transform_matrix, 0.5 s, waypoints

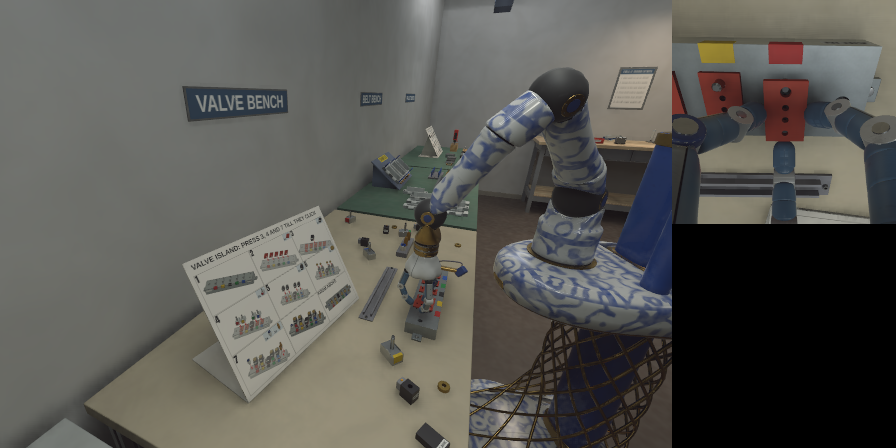R 447 91 55, 0 0 -100, 76 66 0, 30, tips 0 -23 146, 21 13 147, -18 11 145. Base. Camera 632 798 565, 5 -92 -38, -100 -6 1
matrix: -0.655 0.756 -0.004 0.447 0.756 0.655 0.000 0.091 0.003 -0.003 -1.000 0.055; gripper: 0.030; thumb: 0.000 -0.023 0.146; index: 0.021 0.013 0.147; middle: -0.018 0.011 0.145
base: 0.000 0.000 0.000

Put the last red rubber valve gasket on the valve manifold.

matrix: -0.655 0.756 -0.003 0.447 0.756 0.655 0.001 0.091 0.003 -0.002 -1.000 0.047; gripper: 0.015; thumb: 0.000 -0.021 0.146; index: 0.018 0.010 0.145; middle: -0.018 0.010 0.145
